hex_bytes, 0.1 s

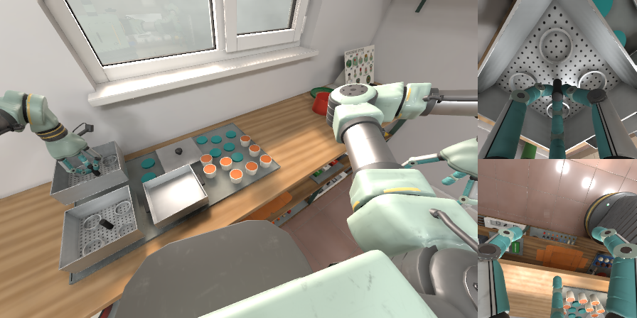R 511 360 237, 0 100 0, -96 0 -28, 120, tips 0 -68 147, 59 34 147, -59 34 147. L -542 447 376, 0 100 0, 95 0 30, 10, tips 0 15 146, 12 -8 146, -9 -5 145. Base. Camera 1297, 0 73 69, 100 0 0

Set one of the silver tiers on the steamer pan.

8008008008008008004528008117FD7DC7E97FD8237E97FD78B8F07F6800800800D15800800800800800800800800800800800800
